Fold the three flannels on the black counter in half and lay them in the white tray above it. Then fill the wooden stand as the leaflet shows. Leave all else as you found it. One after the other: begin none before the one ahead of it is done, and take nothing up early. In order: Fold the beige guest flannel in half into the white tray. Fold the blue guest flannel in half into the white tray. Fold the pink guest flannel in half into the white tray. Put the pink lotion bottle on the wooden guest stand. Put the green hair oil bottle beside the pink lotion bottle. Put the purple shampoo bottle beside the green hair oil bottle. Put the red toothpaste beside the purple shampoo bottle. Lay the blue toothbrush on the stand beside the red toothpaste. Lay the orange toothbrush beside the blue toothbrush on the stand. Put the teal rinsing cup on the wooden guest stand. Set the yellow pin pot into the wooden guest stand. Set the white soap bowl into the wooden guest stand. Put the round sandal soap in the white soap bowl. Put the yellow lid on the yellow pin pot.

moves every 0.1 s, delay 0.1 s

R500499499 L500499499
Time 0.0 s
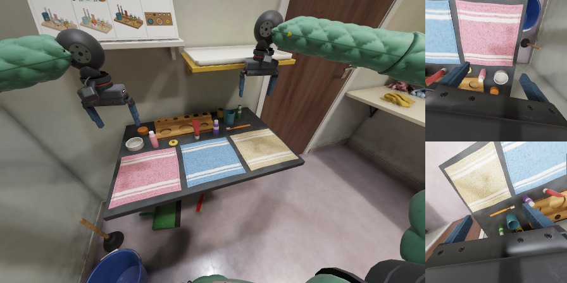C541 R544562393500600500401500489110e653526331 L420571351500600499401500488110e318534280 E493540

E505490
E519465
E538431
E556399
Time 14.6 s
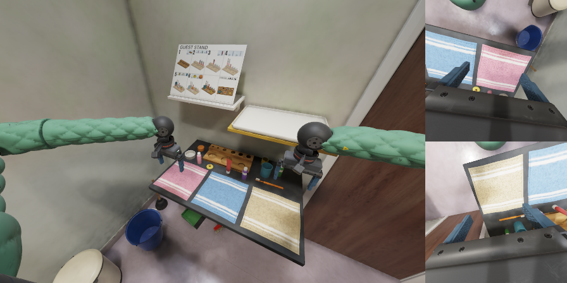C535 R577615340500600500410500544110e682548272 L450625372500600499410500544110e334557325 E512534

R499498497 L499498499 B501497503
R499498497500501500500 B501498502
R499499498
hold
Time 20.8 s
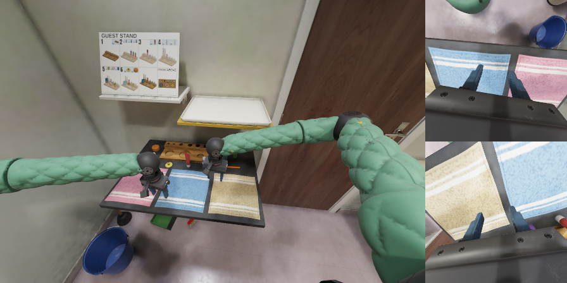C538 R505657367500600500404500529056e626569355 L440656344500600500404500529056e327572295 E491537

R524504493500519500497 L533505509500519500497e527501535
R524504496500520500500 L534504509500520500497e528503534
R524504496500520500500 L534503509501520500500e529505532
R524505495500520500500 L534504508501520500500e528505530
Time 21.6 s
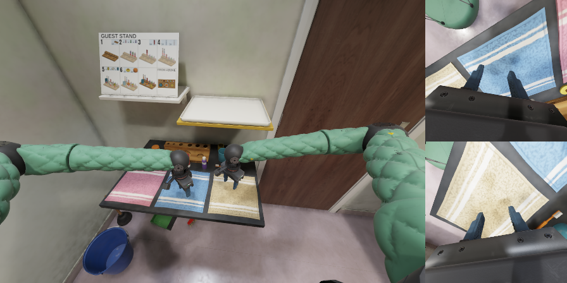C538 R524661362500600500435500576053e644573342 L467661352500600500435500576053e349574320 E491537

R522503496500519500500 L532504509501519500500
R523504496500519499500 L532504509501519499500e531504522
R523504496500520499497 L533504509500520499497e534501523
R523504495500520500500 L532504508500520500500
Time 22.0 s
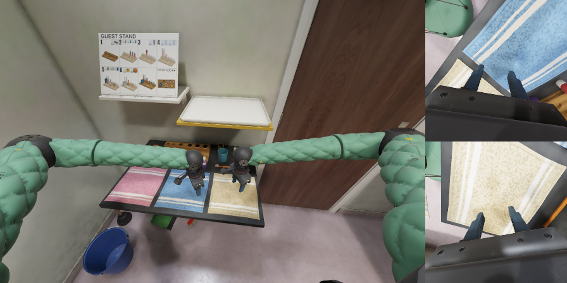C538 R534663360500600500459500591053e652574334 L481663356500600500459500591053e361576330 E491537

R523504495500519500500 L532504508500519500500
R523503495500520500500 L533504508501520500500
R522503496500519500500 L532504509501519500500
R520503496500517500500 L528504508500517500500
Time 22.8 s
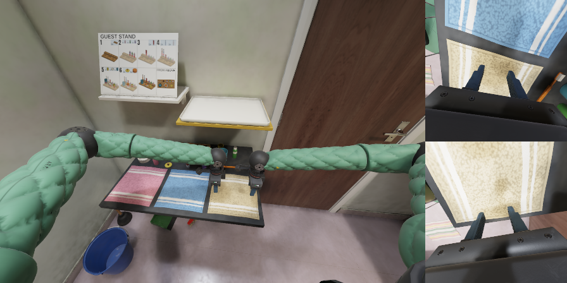C538 R550667358500600500509500600050e664575320 L505667363500600500509500600050e385577343 E491537

hold
R499499499
hold
hold
hold
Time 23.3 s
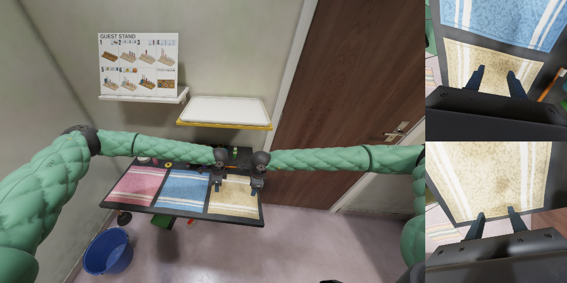C538 R552668358500600499512501599050e665575318 L506667363500600500512500599050e386576344 E491537

R499497498 L499498498
L499497497
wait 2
L499499499
hold
R498498499 L498499500
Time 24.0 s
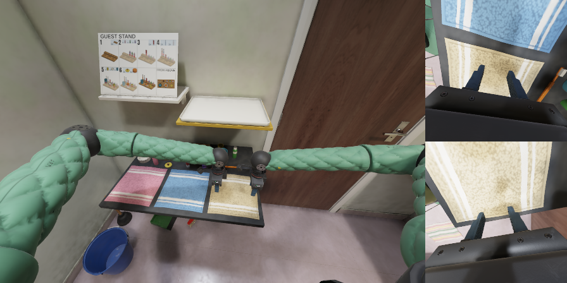C538 R552667358500600499512501599050e665575318 L506667363500600500512500599050e386576344 E491537

R496498502 L496499501 B498500498
R493498505501499500500e491499511 L493499504 B495499496
R490498508 L491498506500499500500 B493499493
R488498510500498500500 L488497507500498500500 B491499492
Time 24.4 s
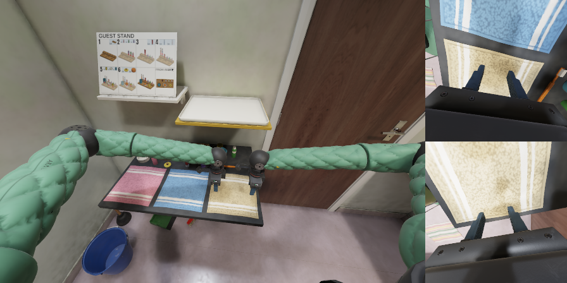C538 R550667359500600500511500599050e664574320 L504667364500600500512500599050e385576343 E491537

R485499513 L485498510500497500500 B488498490
R483499515500498500500 L482499512500497500500 B487498489
R482498516500497500500 L481499512500498500500 B486498487
R480498517500497500500 L480499513500498500500 B485498486
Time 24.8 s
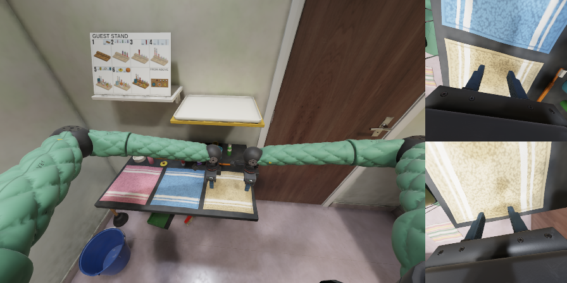C538 R544667365499600500508501600050e658575328 L498667369500600500508500600050e380575342 E491537

R479498518501497500500 L479499513500497500500 B484497486
R479499518501497500500 L479498513500497500500 B484497486
R480499516500497500500 L479498513501497500500e490498495 B484498486
R481499515500498500500 L480499512501497500500e492497496 B485498487
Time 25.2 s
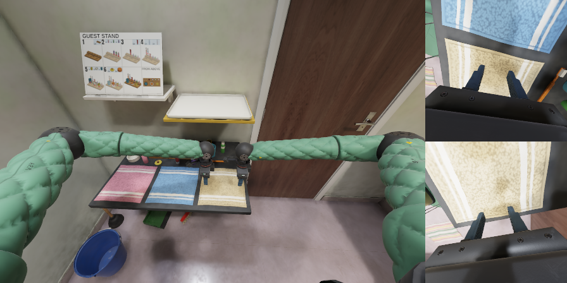C538 R536667373499600500504500600050e651576335 L490667375500600500504500600050e374575339 E491537

R482498514501498500500 L482499510500498500500 B486498488
R483498513501498500500 L484499509500498500500 B488498489
R486499511500498500500 L486498508500498500500 B490499491
R489498508e485499512 L489498506 B492499493
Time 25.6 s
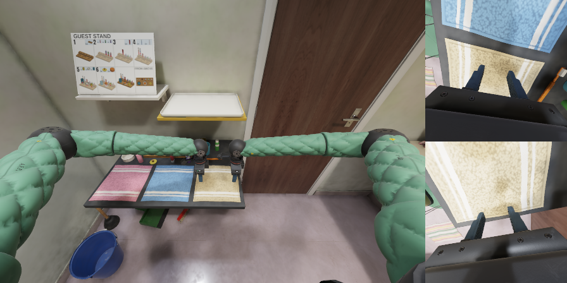C538 R529667380500600500501500600050e644578341 L483667380500600500500500600050e370573337 E491537

R492498505500499500500e488500509 L491499504500499500500 B494499495
R495498503e492501506 L495499501 B496499497
hold
hold
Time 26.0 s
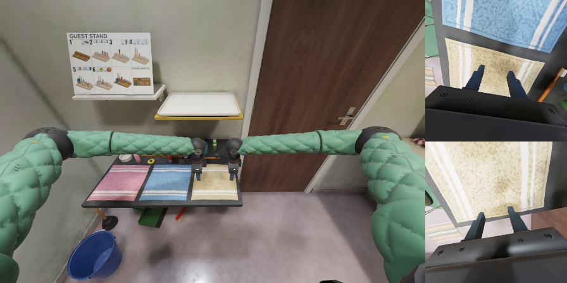C538 R526667382499600500499500600050e641577343 L480667381500600500499500600050e369573335 E491537

hold
R499502499 L499502499
R499506498 L499506499
R500511498 L499512499
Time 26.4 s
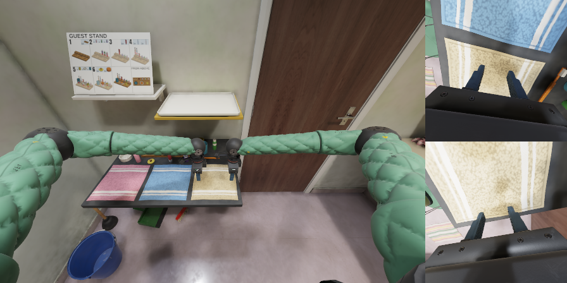C538 R526668382499600500499500600050e641577343 L480668381500600500499500600050e369573335 E491537

R500515498 L500516499
R500516498 L500516499
R500514498501500499500 L500514500
R499509499 L499510500
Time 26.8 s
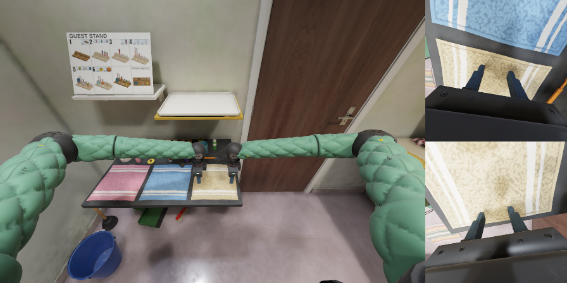C538 R526676381500600500499500600050e640581343 L480675381500600500499500600050e370578335 E491537

R499506499 L499507499
R499503499500500500500 L500503498
R499502499 L500501498
hold
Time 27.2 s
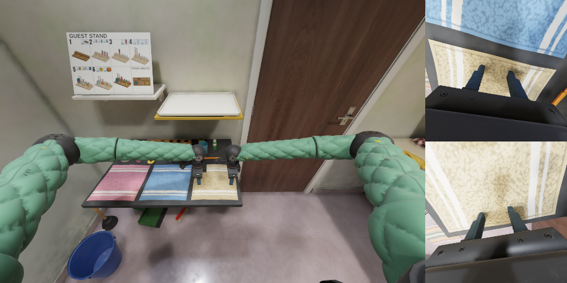C538 R526678381500600500499500600050e640582343 L480678382500600500499500600050e371579335 E491537

hold
R499500499500500500492 L500500498500500500493
hold
hold
hold
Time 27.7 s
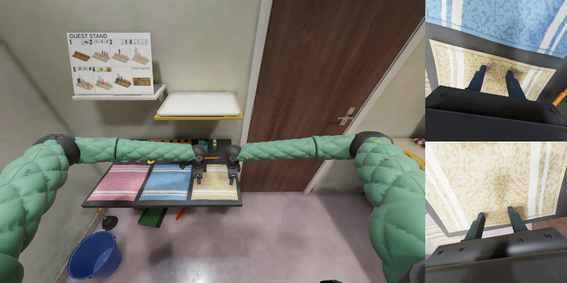C538 R526678382500600500499500600050e640582343 L480678382500600500499500600043e371579335 E491537

hold
hold
R499500498500500500496 L500500499500500499495
hold
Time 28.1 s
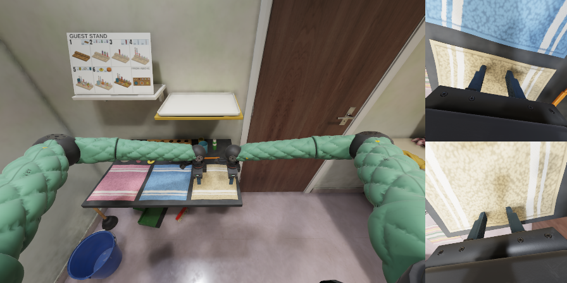C538 R526678382500600500499500600043e640582343 L480678382500600500499500600043e371579335 E491537

L499500499
R500500499500500500493 L499500499500500500494
hold
R499500499500500500495 L500500499500500500494
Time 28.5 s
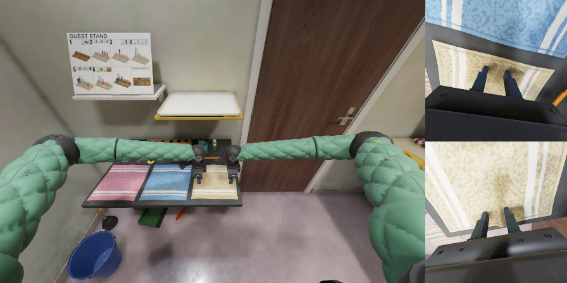C538 R526678382500600500499500600034e640582343 L480678382500600500499500600034e371580335 E491537

hold
R499500498500500500494 L499500499500500500494
hold
R500500498500500500494 L499500499500500500494
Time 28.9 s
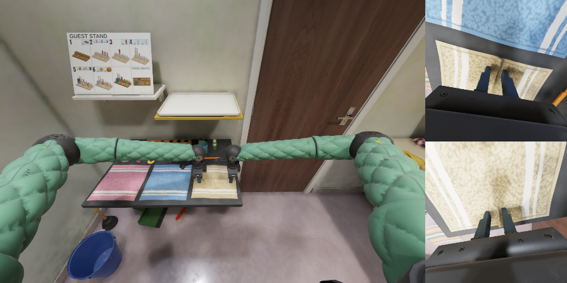C538 R526678382500600500499500600024e640582343 L480678382500600500499500600024e371580335 E491537

hold
R500500499500500500494 L499500499501500500494
hold
L499500499500500500500
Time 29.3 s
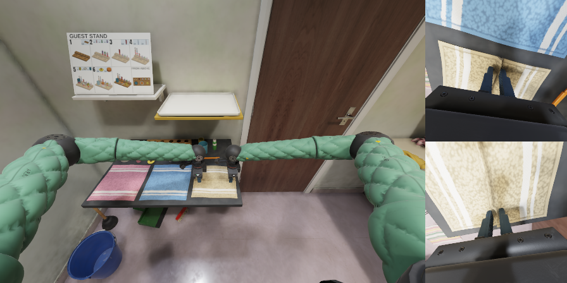C538 R526678381500600500499500600014e640582343 L480678382500600500499500600014e371580335 E491537

hold
R499500499500500499495 L499500499500500500495
hold
hold
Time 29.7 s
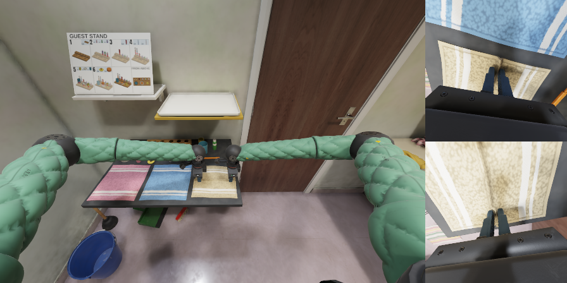C538 R526678382500600500499500600010e640582343 L480678382500600500499500600009e371580335 E491537

hold
R500500498500500500497 L500500499500500500497
hold
hold
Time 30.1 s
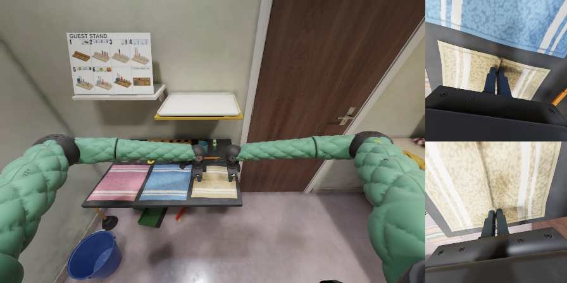C538 R526678382500600500499500600006e640582343 L480678382500600500499500600005e371580335 E491537

L499500498
hold
R499500498500500500490 L499500498500500500490
hold
R500500498
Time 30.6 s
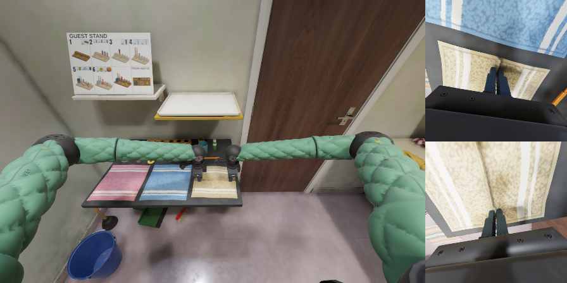C538 R526678381500600500499500600005e640582343 L480678382500600500499500600004e371580335 E491537

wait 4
R500499498
R500497498500500499510
R500497496500500499508
R499497495500500500512
R499497494
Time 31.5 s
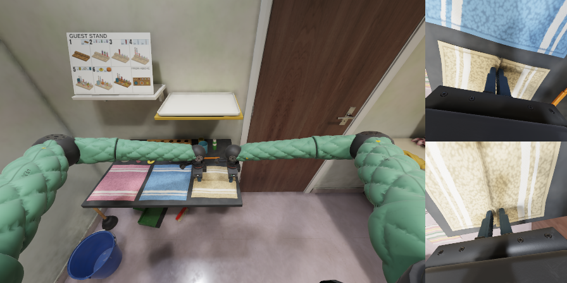C538 R526677381500600500499500600015e640582343 L480678382500600500499500600004e371579335 E491537

R499498494
hold
R500499498
hold
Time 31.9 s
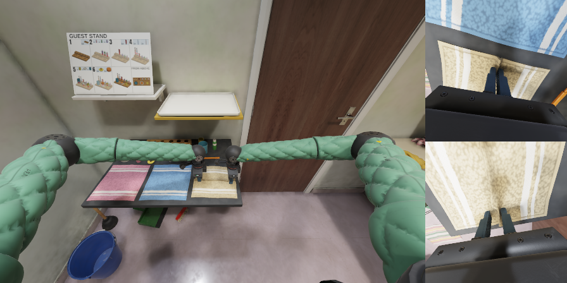C538 R526677379500600500499500600023e640582342 L480678382500600500499500600004e370579335 E491537

hold
hold
R499501499
R499503499
hold
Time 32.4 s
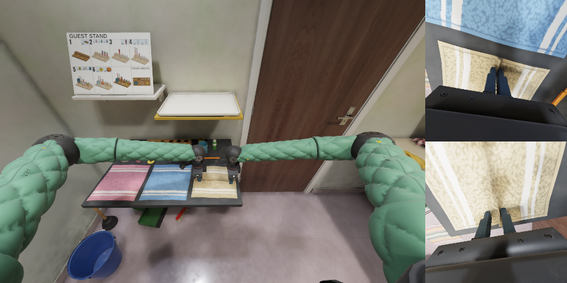C538 R526678379500600500499500600023e641582342 L480678382500600500499500600004e370579335 E491537

R499501499500500500492
R499501500
R499501501500500500490
R500501502500500500494
R500501502500500500493
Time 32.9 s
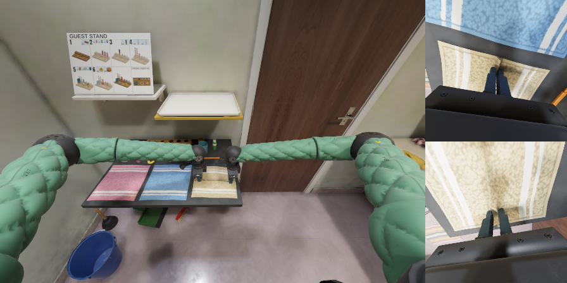C538 R526678380500600500499500600014e640583343 L480678382500600500499500600004e370580335 E491537

R499501502
R499501502
R499501502
R499501502
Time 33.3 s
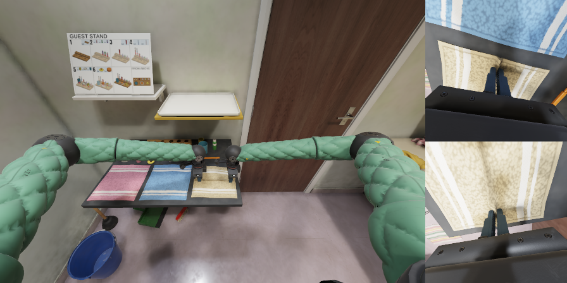C538 R526678381500600500499500600006e640583343 L480678382500600500499500600004e371580335 E491537

hold
hold
R500501501
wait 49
R499501503501500500508e494498505
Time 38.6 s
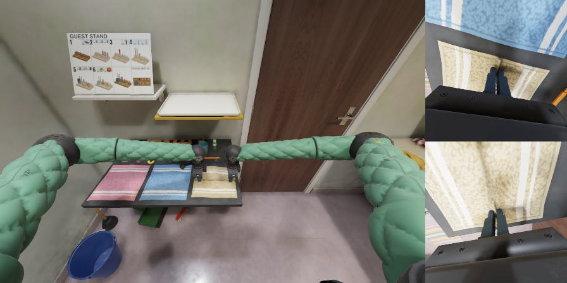C538 R526678381500600499499501600006e640583343 L480678382500600500499500600004e371580335 E491537

R499501504501500500516e493500505
R499501504
R500500502500500499508
R500501503
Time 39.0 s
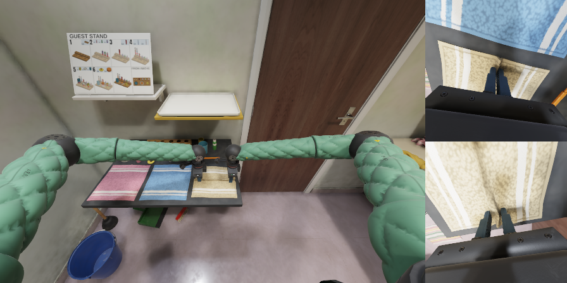C538 R526678383500600500499500600028e640582344 L480678382500600500499500600004e371580335 E491537

R499501502500500500510
R499500502
R499501501501500500500
R499501501
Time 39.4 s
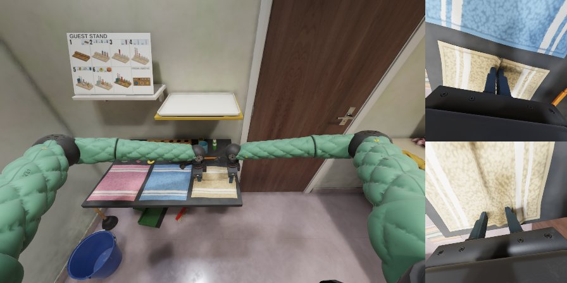C538 R526678384500600500499500600039e639582344 L480678382500600500499500600004e371580335 E491537

R499499501
R499497501
R499495500
R499495499
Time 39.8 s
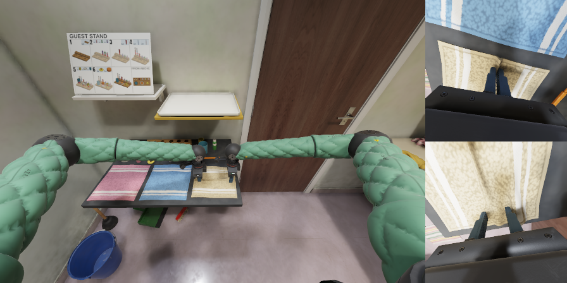C538 R526677384500600500499500600039e639582344 L480678382500600500499500600004e371580335 E491537

hold
hold
hold
R499498498500500500493
R499499496
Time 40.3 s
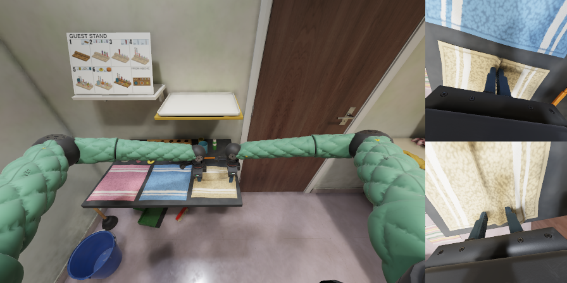C538 R526677384500600500499500600039e639581344 L480678382500600500499500600004e370579335 E491537

R500501496
R500502498
R499502499
R499502499
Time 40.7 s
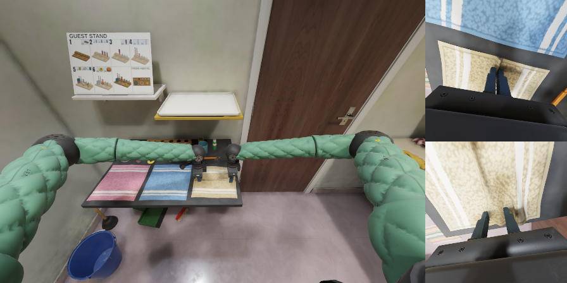C538 R526677383500600500499500600032e639582343 L480678382500600500499500600004e370580335 E491537

hold
R499501499500500500492
hold
hold
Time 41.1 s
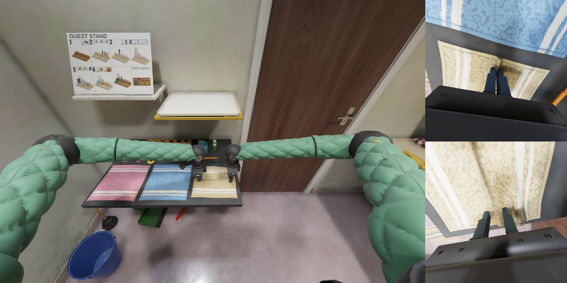C538 R526678383500600500499500600026e639582344 L480678382500600500499500600004e370580335 E491537

hold
R499501499500500500495
hold
R499501499500500500493
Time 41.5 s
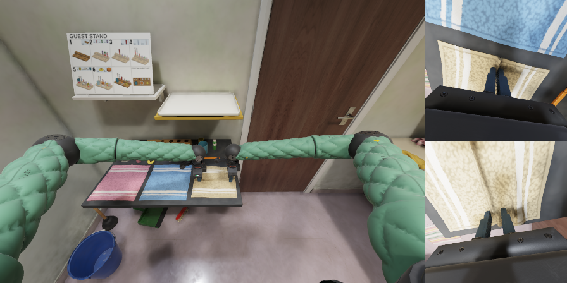C538 R526678383500600500499500600022e639582344 L480678382500600500499500600004e370580335 E491537

hold
R500501498500500500494
hold
R500501498500500500495
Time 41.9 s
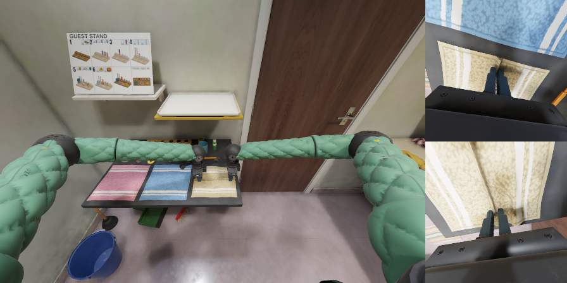C538 R526678383500600500499500600011e639582344 L480678382500600500499500600004e371580335 E491537

R499501499500500500495
hold
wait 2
R500501499500500500490
hold
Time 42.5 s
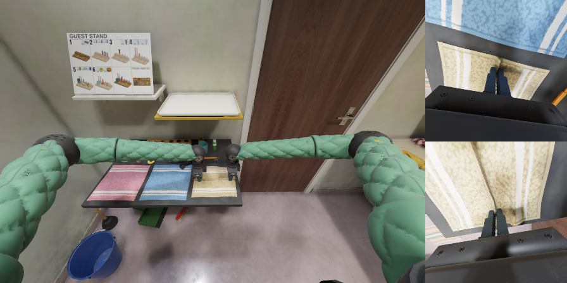C538 R526678383500600500499500600006e639582344 L480678382500600500499500600004e370580335 E491537

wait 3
R500499498 L499498499
R500497498 L499496499
R499493498 L499493498e502496502
R499489498 L500489498
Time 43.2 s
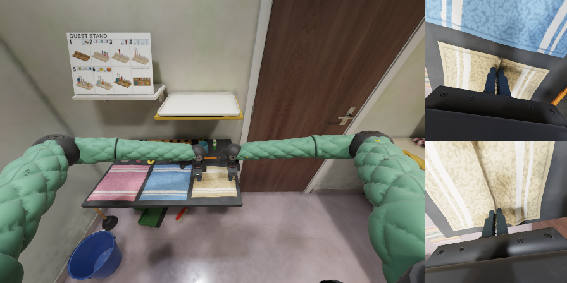C538 R526678383500600500499500600004e640582343 L480677382500600500499500600004e371579335 E491537

R499485497 L500485499
R500483497 L499484499
R499482497 L499483499
R499483498 L499483499
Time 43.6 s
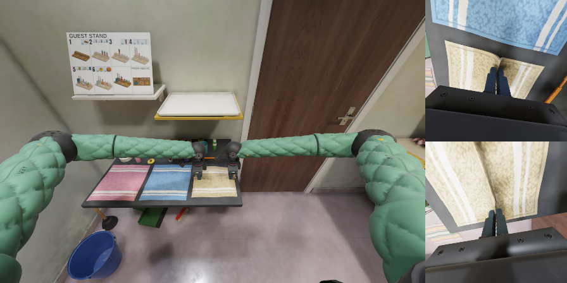C538 R526672382500600500499500600004e641580343 L480672381500600500499500600004e370576335 E491537

R499482498 L499482499
R500481498 L499481498
R500478498e498490503 L499478498
R499475498 L499476499
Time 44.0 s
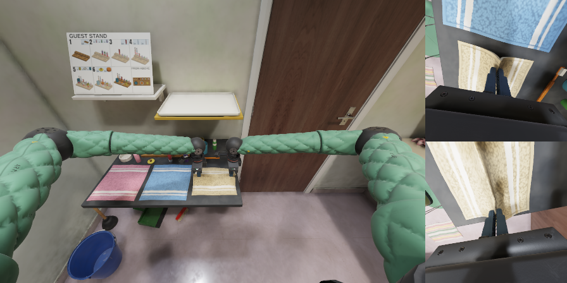C538 R526665382500600500499500600004e642577342 L480665381500600500499500600004e369572335 E491537

R499475498 L499475498
R499475498 L499475497e501487502
R499473498 L500473498
R499471497 L500471498
